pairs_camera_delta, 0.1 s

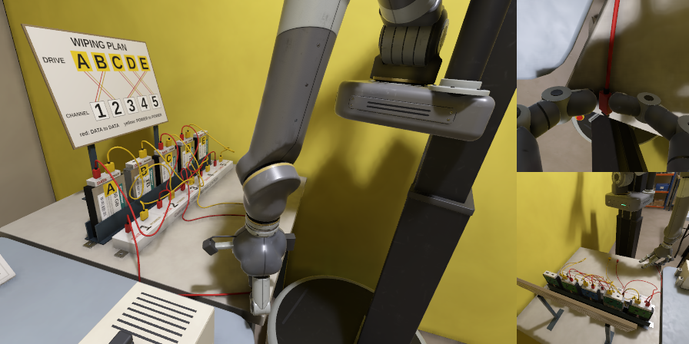R -9 251 533, -8 88 47, -14 -47 87, 11, tips 0 -18 158, 30 119 162, 0 16 158, -30 121 160. Base. Camera 454, 8 -92 -39

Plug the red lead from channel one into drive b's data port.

position x=-1 y=+3 z=+7 rotation rx=+0.3 ry=-0.1 rz=+0.2 grip=+3 thumb thumb_x=+0 thumb_y=+0 thumb_z=+0 index index_x=+0 index_y=+4 index_z=-4 middle middle_x=+0 middle_y=+3 middle_z=+3 ring ring_x=+0 ring_y=+4 ring_z=-4 | base forward=+0 left=+0 turn_left=+0.0
